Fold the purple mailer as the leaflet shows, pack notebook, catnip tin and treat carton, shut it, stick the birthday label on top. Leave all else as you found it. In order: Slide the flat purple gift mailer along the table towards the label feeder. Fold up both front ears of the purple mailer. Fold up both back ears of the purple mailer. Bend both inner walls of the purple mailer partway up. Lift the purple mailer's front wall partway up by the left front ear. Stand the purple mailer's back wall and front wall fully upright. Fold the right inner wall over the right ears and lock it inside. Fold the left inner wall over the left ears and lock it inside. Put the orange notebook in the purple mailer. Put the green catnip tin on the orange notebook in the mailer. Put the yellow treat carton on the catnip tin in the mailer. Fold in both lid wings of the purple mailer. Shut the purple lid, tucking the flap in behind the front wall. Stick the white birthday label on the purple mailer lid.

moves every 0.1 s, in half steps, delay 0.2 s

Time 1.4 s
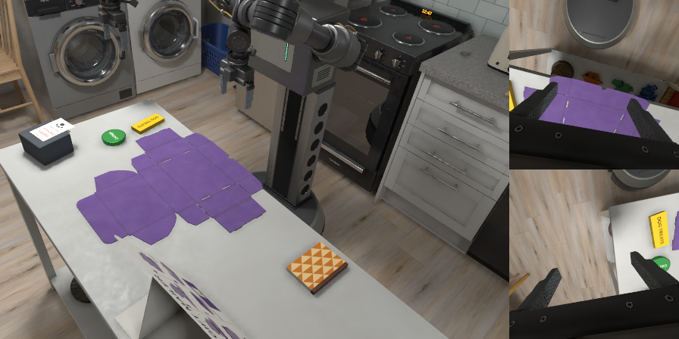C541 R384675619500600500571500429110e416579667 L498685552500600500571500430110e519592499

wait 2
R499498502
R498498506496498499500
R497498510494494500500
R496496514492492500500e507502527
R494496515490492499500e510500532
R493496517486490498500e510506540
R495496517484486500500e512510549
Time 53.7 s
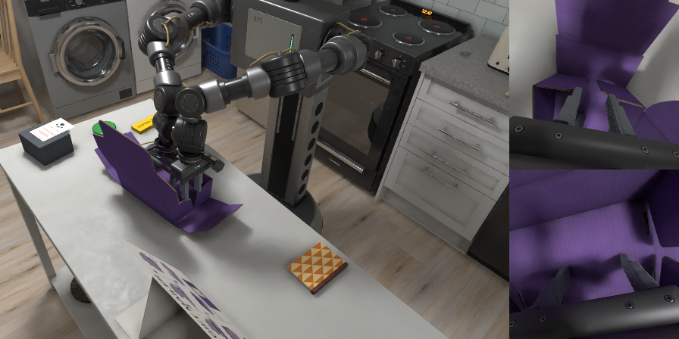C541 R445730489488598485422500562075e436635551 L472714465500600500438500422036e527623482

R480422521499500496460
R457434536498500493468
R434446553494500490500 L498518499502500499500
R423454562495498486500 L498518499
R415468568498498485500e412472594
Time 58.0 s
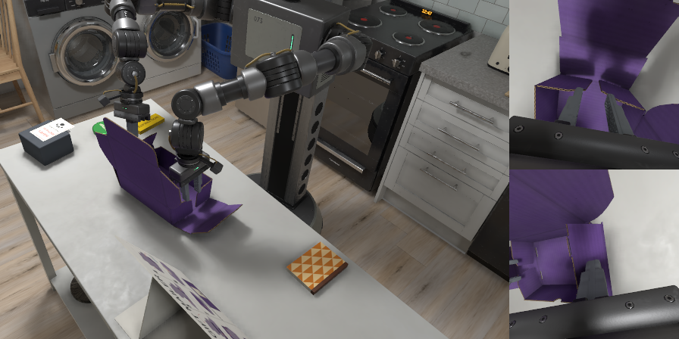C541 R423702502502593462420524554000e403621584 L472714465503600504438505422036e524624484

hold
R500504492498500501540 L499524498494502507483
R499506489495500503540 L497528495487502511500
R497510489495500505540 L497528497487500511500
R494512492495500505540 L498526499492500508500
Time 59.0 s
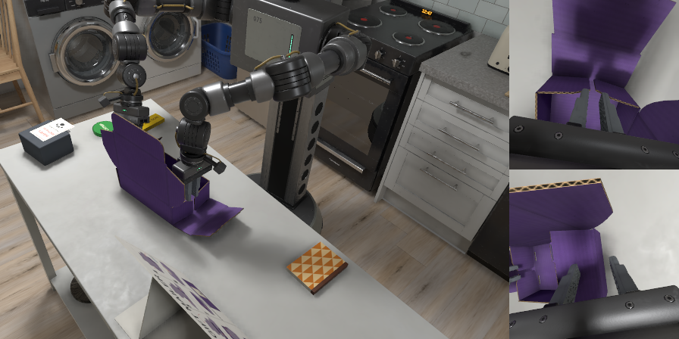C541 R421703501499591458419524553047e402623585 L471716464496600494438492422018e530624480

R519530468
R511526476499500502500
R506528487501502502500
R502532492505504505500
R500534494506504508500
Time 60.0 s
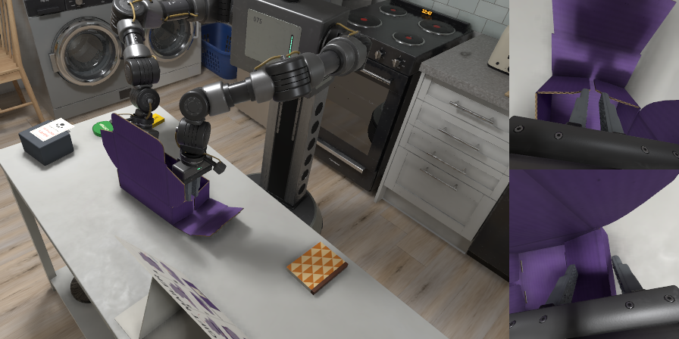C541 R426718493488591459418515556055e410631573 L471716464496600494438492422018e530624480

R498528501511508513500
R498518499508506508500
hold
R496504499
hold
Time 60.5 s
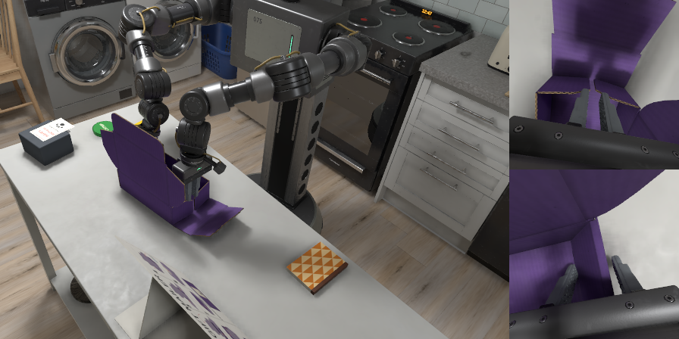C541 R426725494476592468421501562055e418634564 L471716464496600494438492422018e530624480

hold
hold
R491502502500500500460
R484504506500500500460
R479504509500498500460
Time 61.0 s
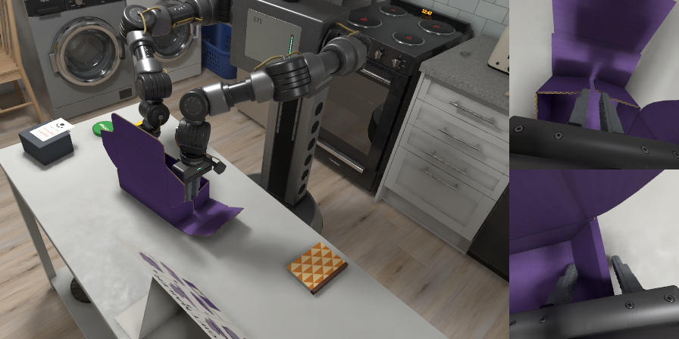C541 R426725494475592469422500562055e418634564 L471716464496600494438492422018e530624480

R481504509502498501460
R486502505502500501464
hold
hold
R497508497
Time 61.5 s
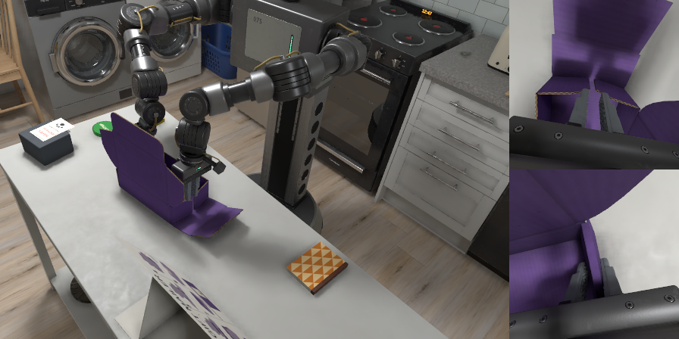C541 R422725496477592468421501562019e416634567 L471716465495600494438492422018e530624480

R501512496
R501518496
R501524496
R501528496
hold
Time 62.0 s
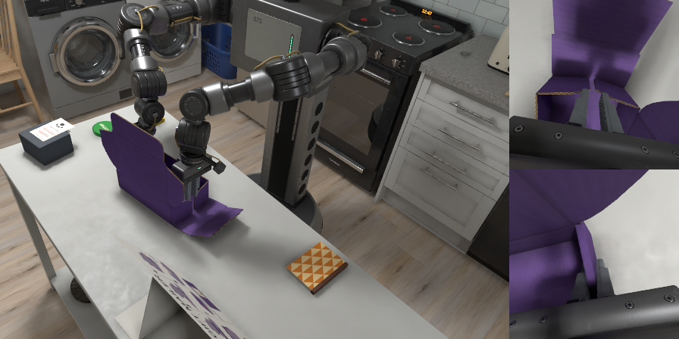C541 R422725496475592469421500562009e416634567 L471716465495600494438492422018e530624480

hold
R501526496
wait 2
R501528496500500500510
R501530496500500500504
R501534496
R499536496
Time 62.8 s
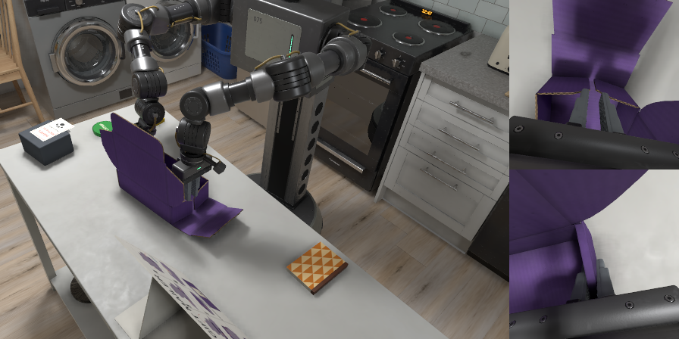C541 R422726496475592469421499562009e416634566 L471716465495600493438492422018e530624480

R498520493
R497522495
R497526495
R495528495
R495528495
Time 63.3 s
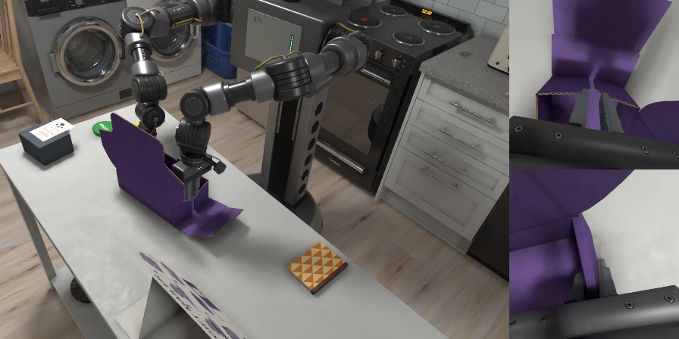C541 R422729496476592470421500561013e416636566 L471716465495600494438492422018e530624480

R496528493
R494528492
R494528492
hold
hold
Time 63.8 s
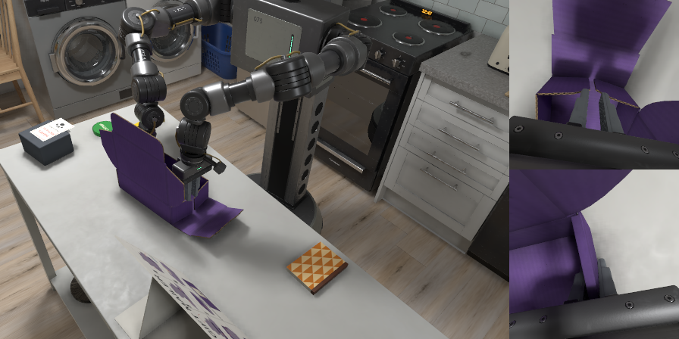C541 R423730497477593471421500561013e417637566 L471716465495600493438492422018e530624480

hold
R494524492493500504487 L502500501503500497482
R494520492 L506484502503502497500
R494516492 L508470502504508499500
R493514494 L512460501506516502500
L521462499510526501500
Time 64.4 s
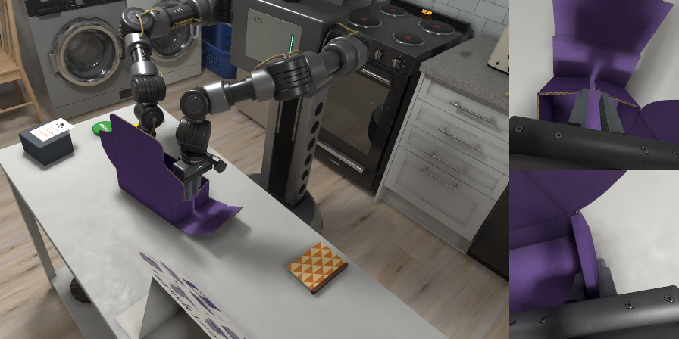C541 R423730496478593471421500561013e416637566 L472715465496600494438493422019e531623480

L526466495510534501500
L529476491510538503500
L529484485507538504500
L529494479503538503500e535480487
L528498474501540504500e530480489
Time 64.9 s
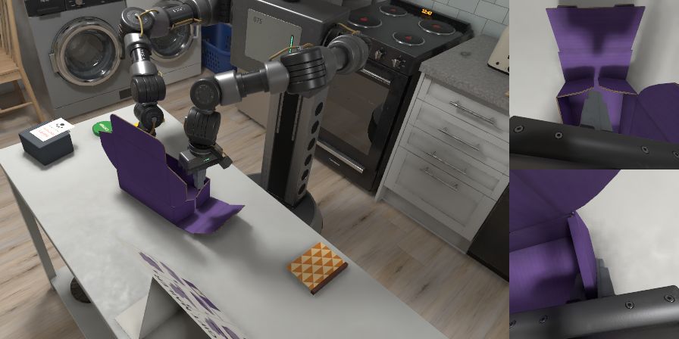C541 R423730496478593471421500561009e416637566 L478705465494600502421496439000e539615476

L526502474500540506500
L526502474500538506500
L526502472498538506500
L526502472499538504500
L523504475499538504500e526504488
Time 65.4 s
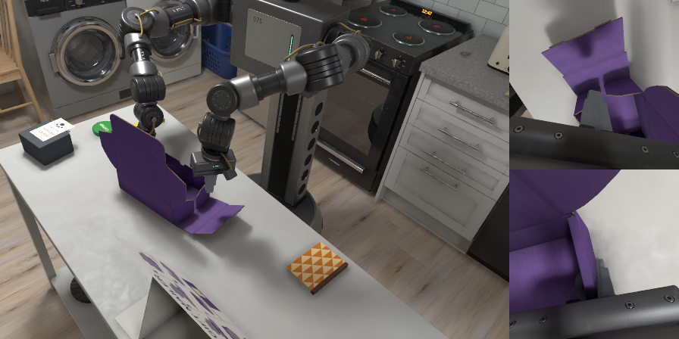C541 R422730496478593471421500561009e416636566 L485704459490599506405493470000e548611472

L523504475498538506500e528506487
L523504475497538505500e526506488
L523502475497538505500e523504490
L521502477497540505500e523508490
L521504477497540505500
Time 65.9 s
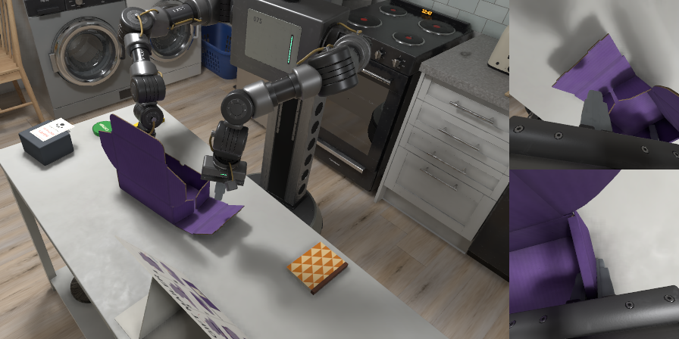C541 R422730496478593471421500561009e416636566 L492704453488599508401488504000e555612469

L520504479497538503500e519508493
L518502478497538503500e514508493
L518504478497538505500
R495514495 L519508476497538505500
L517526476495532503500e508524492
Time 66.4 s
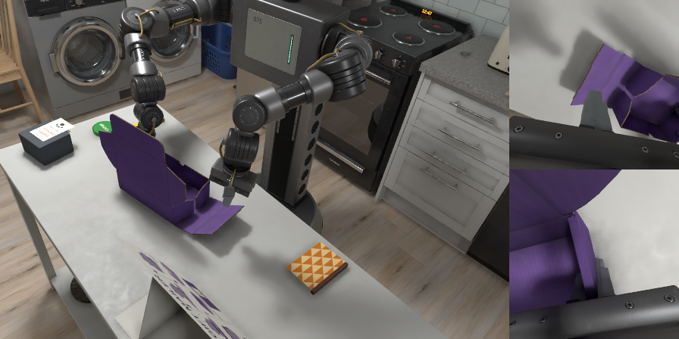C541 R422730496478593471421500561009e416636566 L498704448487599510409484538000e560613467

L515548475496526499500e496536493
L511570476495514497500e485548494
L506574479495506495500e480554497
L501552488497500495500e486540498
L500520494e496516499
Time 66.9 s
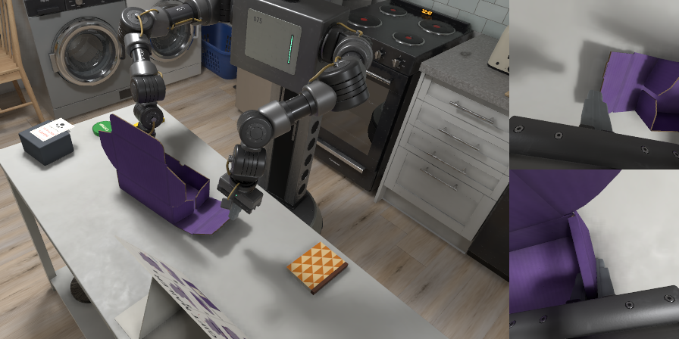C541 R422730496478593471421500561009e416636566 L503710442488599510421484560000e561619466

hold
L498502499
L496502499500500500500
hold
hold
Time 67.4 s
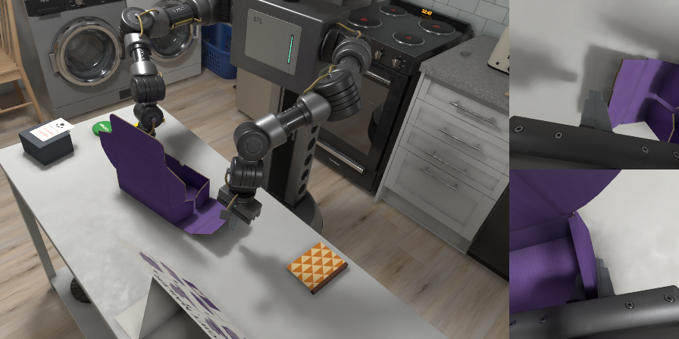C541 R422730496478593471421500561009e416636566 L503719440490599508421487561000e559625465

L498500499
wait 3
L486514515498498499500
L475522531498494501500
L471502531500496508500
L473472524503498513500
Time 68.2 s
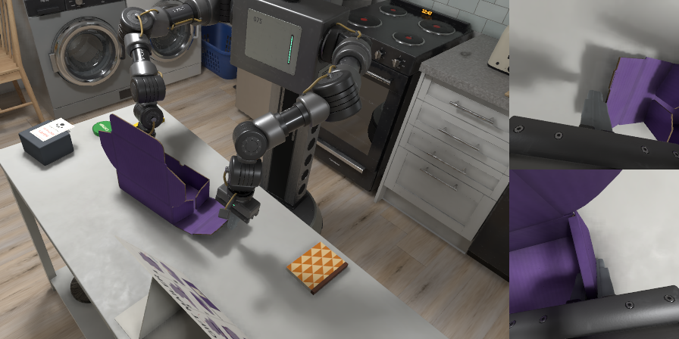C541 R422730496478593471421500561009e416636566 L501720443490599507421488560000e559625466

L469454523502500517500
L464452525501502519500
L455452529500502523500
L444458537501504527500
L432464544497504526500
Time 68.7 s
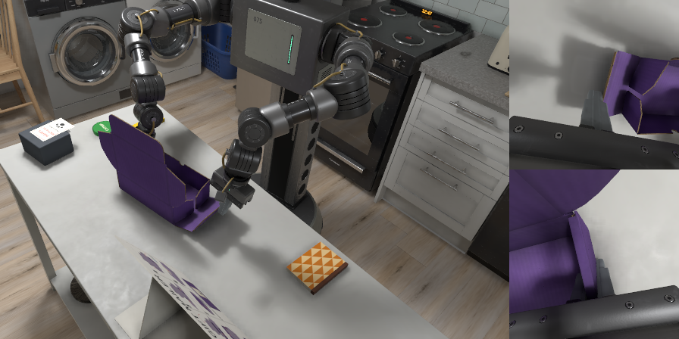C541 R422730496478593471421500561009e416636566 L494711449477597507423477559000e564623464

L423468546490502520500
L421476545481498509500
L429484539477496500500
L454492525482498497500
hold
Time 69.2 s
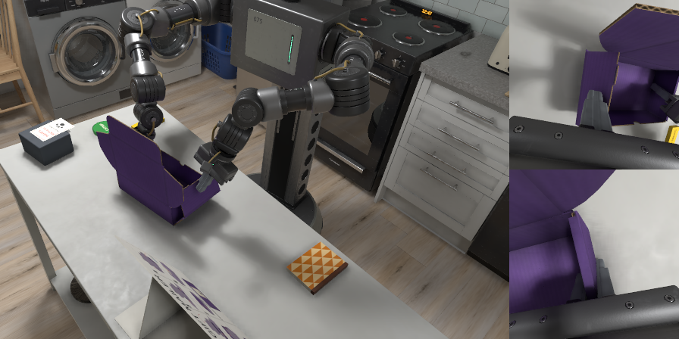C541 R422730496478593471421500561009e416636566 L478703460461592500428469562000e564621465

R498514493494500507500
hold
hold
hold
hold
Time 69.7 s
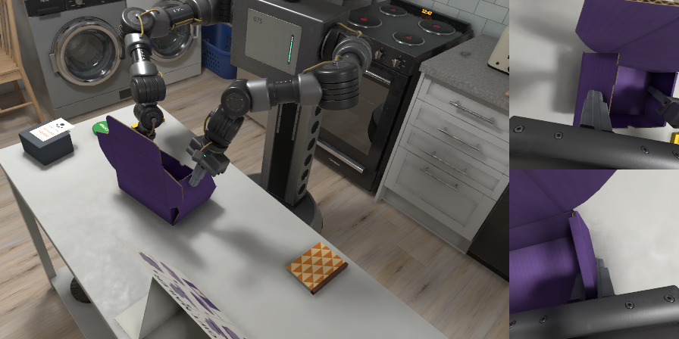C541 R422730496477593472421500562009e417636566 L473701463462592493427475564000e558619467

hold
L493506496498500501540
L487506494497502503540e493498502
L488508492495502505540
L492510490495500505540
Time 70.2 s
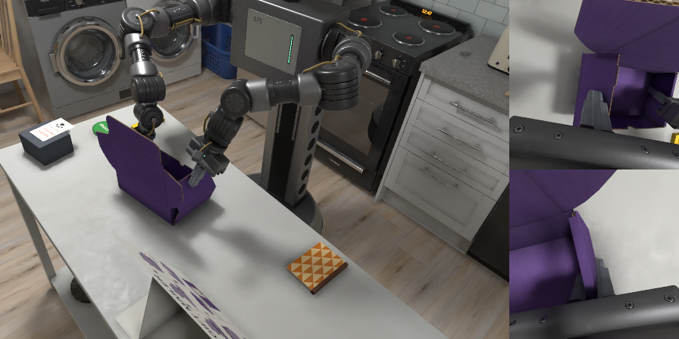C541 R422730496477593472421500562009e417636566 L472702463461592492427475564000e558619467

L499514487495500503540
L497516489495500503529
L480522499495500505500
L464528509492500506500
L459532512
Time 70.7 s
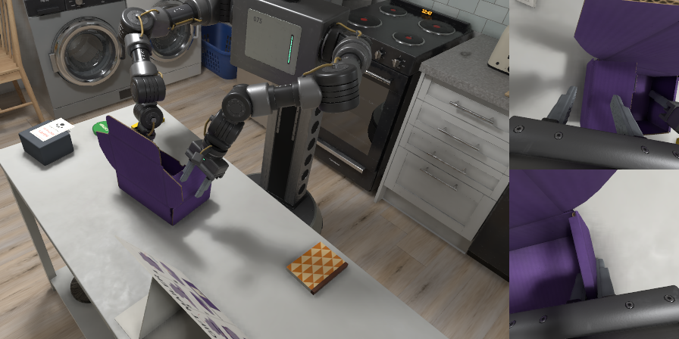C541 R422730496477593472421500562009e417636566 L471704461458590488429475566055e558620466

L464532509
L474528505498498499500
L487528503497498497500
L494530500495498495500
L494534498494496492500
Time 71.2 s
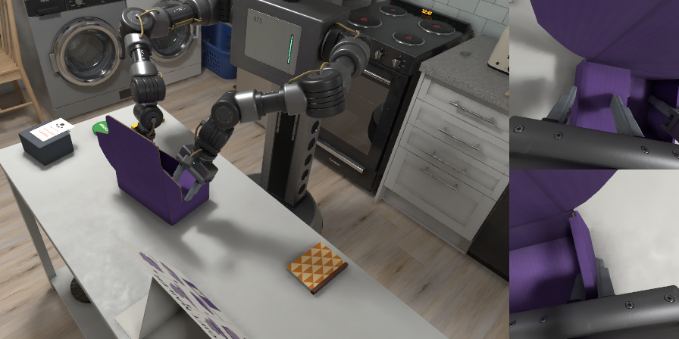C541 R422730496477593472422500562009e417636566 L464711464456589485429476566054e551625468

L497538495492494490500
L499540496491492487500
L501540496489492487500
L501538496490492485500
R499514496 L503536497490492485500
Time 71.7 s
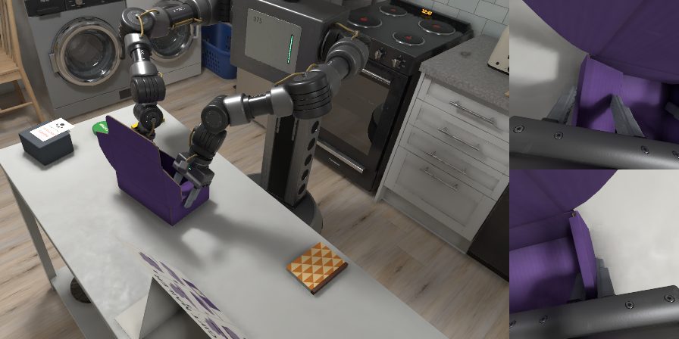C541 R422730496477593472422500562009e417636566 L463719463465591477424487564055e544629471

L502530499490492485500
L502518499
L501508498
hold
hold
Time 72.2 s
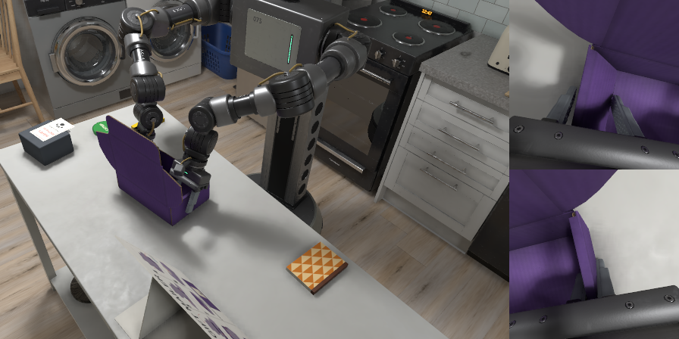C541 R422730496478593472421500562009e417636566 L464725464475592469420499560055e534632476

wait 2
L506502493498500499460
L511504489498500499460
L514504485500500500460
L514504485
L509502490500500500460
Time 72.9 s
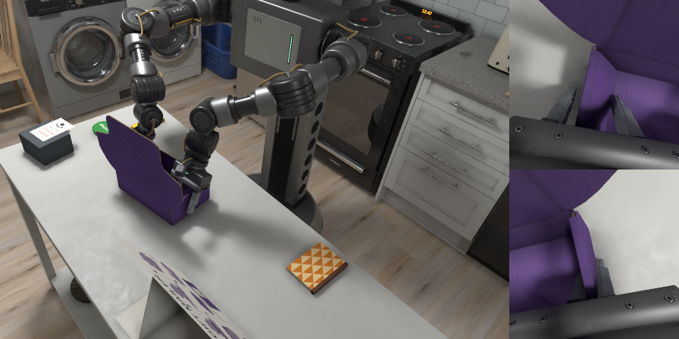C541 R422730496478593472421500562009e417636566 L465725463475591468420500560054e535632476

hold
L503504495
hold
L498514499
L495518503
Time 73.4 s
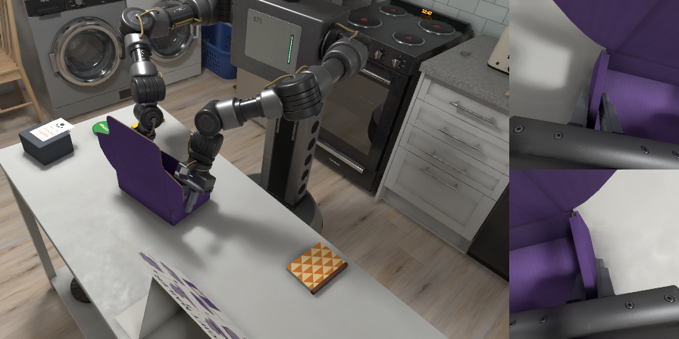C541 R422730496478593472421500561009e417637566 L467725461474591469420498560014e538632474

L495524503
L495528503
hold
hold
L495526503
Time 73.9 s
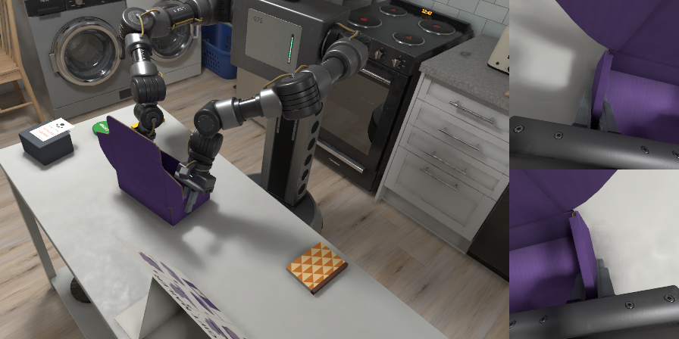C541 R422730496478593472421500562009e417637565 L467726460475591468420500560009e537632475

hold
hold
hold
hold
R495514495492500506515 L495528503502500501510e493512502
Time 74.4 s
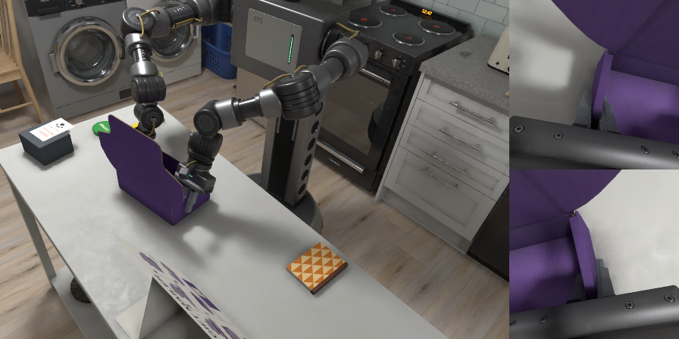C541 R422730496478593472421500562009e417637566 L467726460476591467420500560009e537632475

L495530503502500501504e491510504
L494530500502500501500e491516502
L495516497
R497516497495500505500 L497520497
L495522497
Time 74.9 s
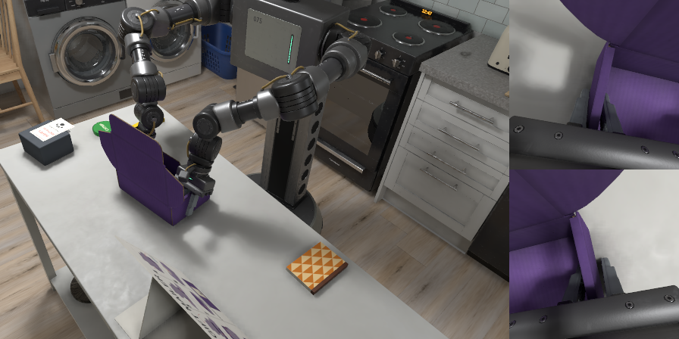C541 R422729496477593471421500562024e417636566 L467729461476592469420500560014e536633475

L495524497
L495526495
L495528495
L495528495
L493528494
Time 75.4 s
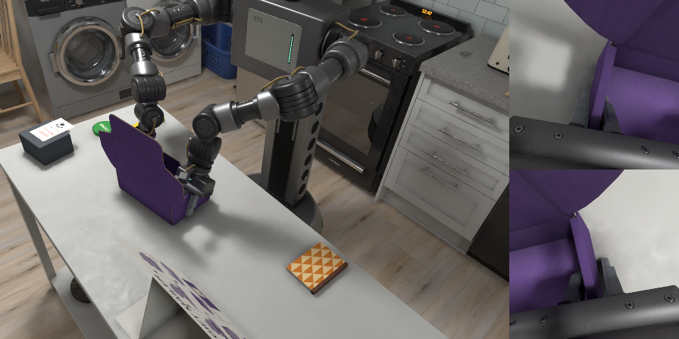C541 R422729496477593470421500562024e417637566 L467729461477593470420500560014e535634475

hold
hold
hold
hold
R497486495497500505540 L494494492495500505540
R497454495497500505540e497460505 L494460492495500505540
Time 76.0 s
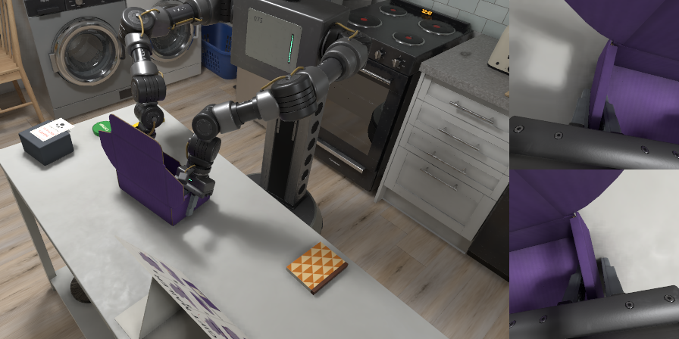C541 R422729496477593470421500562024e417637566 L468730462478593471420500560014e535634476

R497426495495498503540e494440509 L493428494492502506540
R502416501496500501540e492442514 L499412502495502505540
R502418507498500501540e494450513 L505412503498500501540
R494422509499502502528e493446517 L507416496500500500540
R475448532499508502500 L536444483502502499537
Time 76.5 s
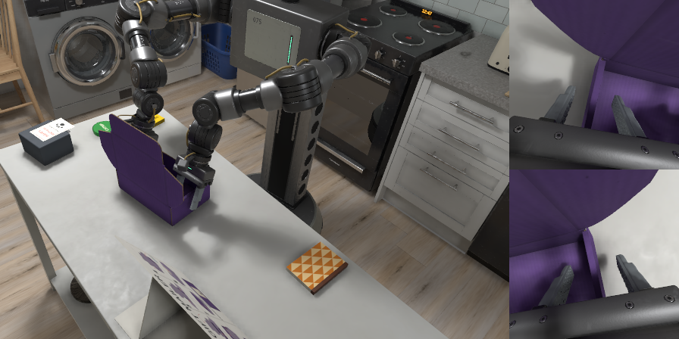C541 R422715496476592469421500562075e415628567 L467716461476592468420500560066e537627475

R459468559500516500500 L569466469503504497500
R446484583500520500500 L594484459503504497500
R442492590499522502500 L605494456505506495500e596484466
R439500593499522502500 L608500455505506495500
R439500593499522502500 L606500454505506495500
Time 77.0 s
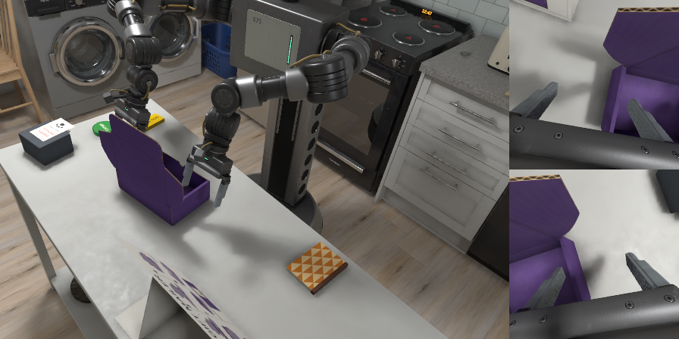C541 R413704509472591471429500570096e409618577 L482704454477593471422500562110e551616470

R439500595499522502500 L608502453505506495500
R439500595499522502500e462496579 L608500455505506495500
R439500593500522500500e466496580 L608500455505504495500
R439500595499524502500e470496581 L608500455503504495500
R439500593499524502500e474500582 L606500454505506495500
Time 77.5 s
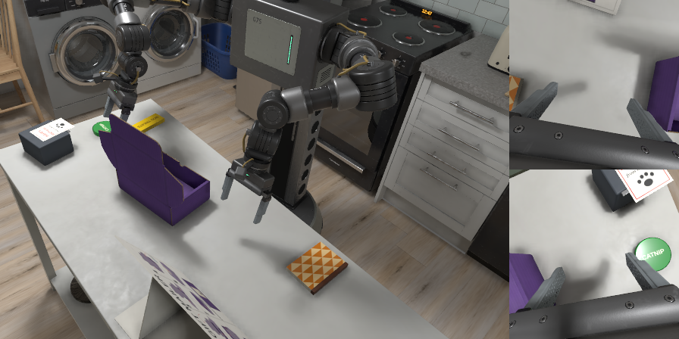C541 R397704533465591476444500583096e397617597 L510704442479595477425500567110e578615464

R442506592499522502500e479504579 L606502454505506495500
R450524578499518502500 L606500452505506495500
R462546558500514500500 L608500455503506495500
R478568534500508500500 L608500453503504495500
R492572512 L603504455505504495500
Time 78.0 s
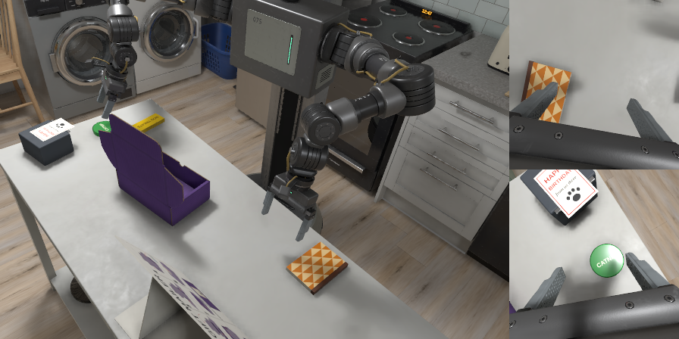C541 R384706554460590482459500591096e391618617 L534704432481596481429500570110e601616464

R499548502 L592524461505504495500
L573544468503504497500
L545566481
R500500500 L519574493
L500552500
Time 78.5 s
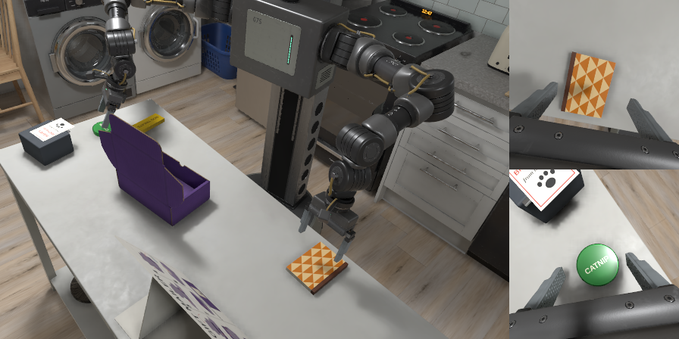C541 R381718558460590483462500593096e389627619 L560710420484598486432499573110e615620467

hold
L498500499
hold
hold
L500500500
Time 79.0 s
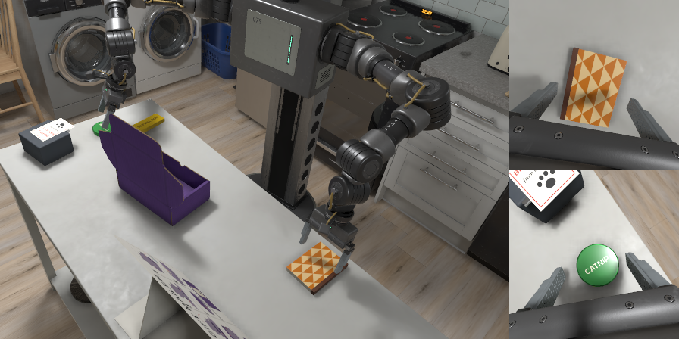C541 R381718558460590483462500593096e389627619 L561719420484598486432500573110e615625466

hold
R501500502 L502498501
hold
R501498502
L501500502
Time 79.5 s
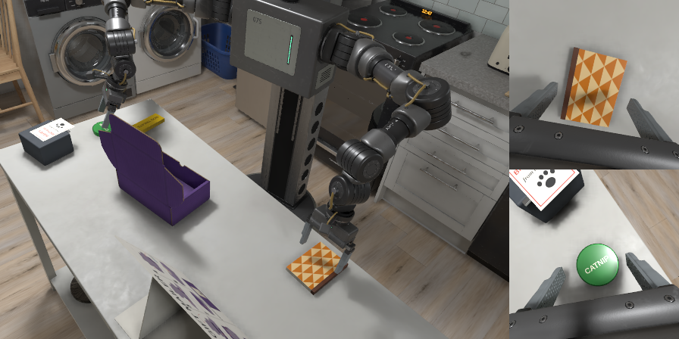C541 R381718558460590483462500592096e389627619 L561719420484598486432500573110e615625466

hold
hold
L500520500e499520498
L500540500e499536496
L502548501
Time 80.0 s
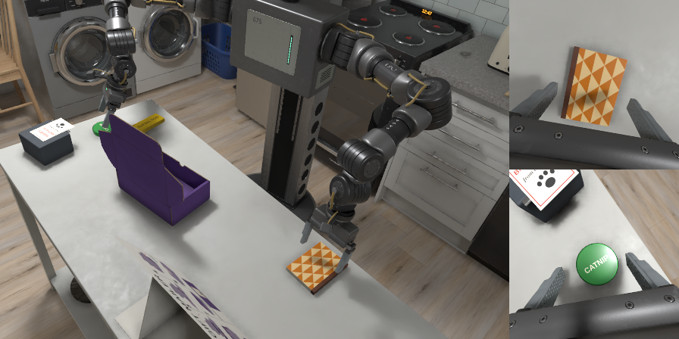C541 R381718558460590483462500592096e389627620 L561719420484598486432500573110e615625466

L500540500
L499534502
L499526502
L500516500
hold
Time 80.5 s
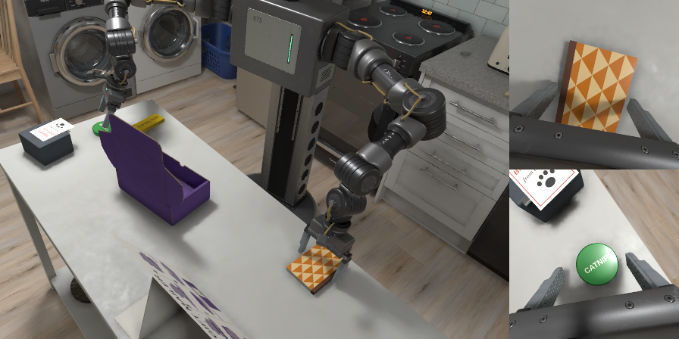C541 R381718558460590483462500592096e389626619 L561729420484598486432500573110e614632465

hold
hold
L499500502500500500493
hold
L500500500
L500500500500500500493
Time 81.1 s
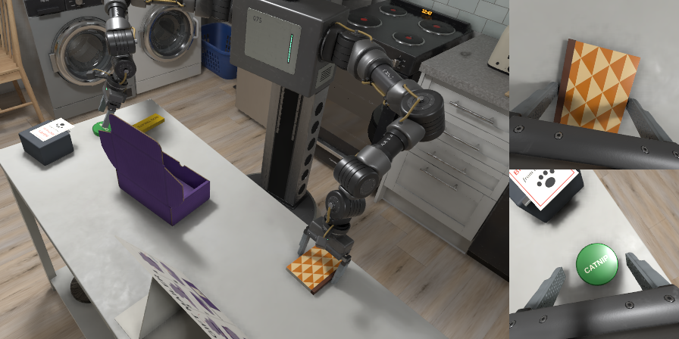C541 R381718558460590483462500592096e389626619 L561731420484598486432500573106e614634465

hold
L500500500500500500493
hold
L500500500500500500493
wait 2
L500478500
L500454500
L500422500
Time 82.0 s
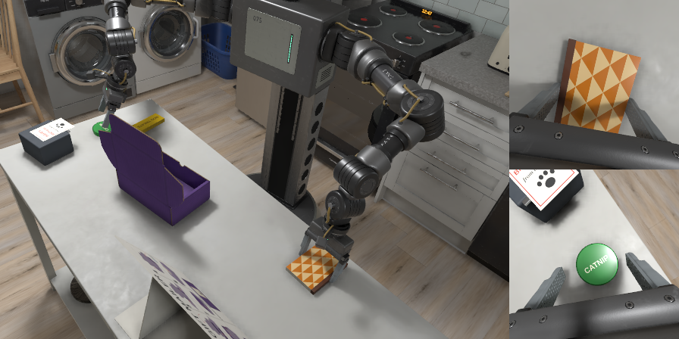C541 R381718558460590483462500592096e389626619 L561731420484598486432500573099e614634465

L497402503500502500500
L480394511500508500500
L461406521501514498500
L434440536501522498500e464462494
L410472548500530500500e451472491
